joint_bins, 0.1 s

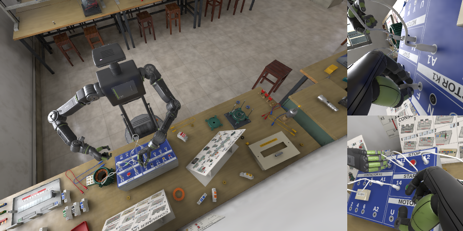R joints -6 72 -3 112 121 -35 12, 430 -252 973, -1 86 -50, 100 4 3, 12, tips 17 28 106, 17 66 108, 6 44 74, -10 40 66, -21 39 60. L joints 60 14 -56 74 84 -52 -108, 603 -76 954, 72 -41 -56, 56 82 12, 2, tips 16 -39 124, 22 -57 126, 3 -56 126, -13 -49 122, -27 -51 110. Torso joints 413. Base. Camera 941 30 2018, -48 19 -86, 43 90 -4

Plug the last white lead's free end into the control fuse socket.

129 128 127 128 128 128 128 33 128 128 128 128 128 128 128 128 128 128 128 128 128 128 128 128 127 128 124 129 128 124 0 128 128 128 128 128 128 128 128 128 128 128 128 128 128 128 128 128 128 128
